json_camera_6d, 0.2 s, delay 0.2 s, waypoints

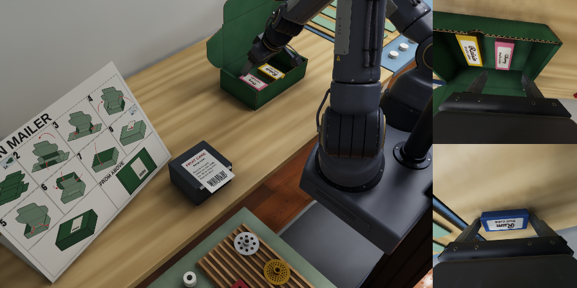R 210 -475 1488, -13 43 89, -90 32 -29, 110. L 118 -243 1182, -31 35 88, -73 51 -46, 76. Base. Camera 808, 0 -67 -74
{"right": {"position": [0.210, -0.475, 1.488], "rotation": [0.408, 0.844, -0.347, -0.904, 0.320, -0.285], "gripper": 0.110}, "left": {"position": [0.118, -0.243, 1.182], "rotation": [0.614, 0.784, -0.093, -0.725, 0.514, -0.458], "gripper": 0.076}, "base": [0.000, 0.000, 0.000]}

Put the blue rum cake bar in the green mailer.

{"right": {"position": [0.210, -0.475, 1.487], "rotation": [0.419, 0.841, -0.343, -0.898, 0.329, -0.291], "gripper": 0.110}, "left": {"position": [0.063, -0.210, 1.104], "rotation": [0.739, 0.672, 0.033, -0.535, 0.617, -0.576], "gripper": 0.076}, "base": [0.000, 0.000, 0.000]}
